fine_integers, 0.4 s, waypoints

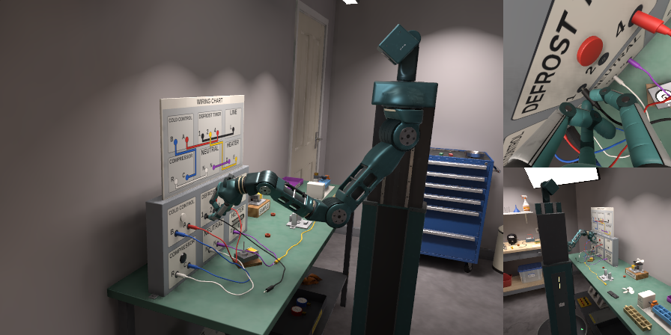R 351 -569 1045, 5 -62 -79, -7 78 -62, 19, tips 0 29 106, 12 7 151, -9 5 149. Base. Camera 1483 82 1504, -89 -40 -21, -41 91 3
35065,-56876,104515,-1281,29456,-10177,1902,0,2944,10593,1183,683,15074,-895,517,14872,0,0,0

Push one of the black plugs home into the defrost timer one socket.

35035,-57140,104459,-1278,29440,-10213,513,0,2934,10600,982,582,14773,-697,418,14471,-2,0,1
